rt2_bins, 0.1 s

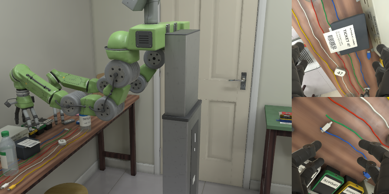R 645 -91 84, -1 0 -100, -63 77 1, 65, tips 18 -41 147, 18 40 147, -18 40 147, -18 -40 147. L 609 197 165, 0 0 -100, 92 -39 0, 126, tips 18 72 146, 18 -72 146, -18 -72 146, -18 72 146. Base. Camera -442 1282 704, 35 -89 -28, -93 -36 -1

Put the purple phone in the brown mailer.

0 118 144 124 127 127 132 123 128 128 128 128 128 128 128 128 128 128 128 128 128 128 128 128 128 128 0 128 128 128 128 128 128 128 128 128 128 128 128 128 128 128
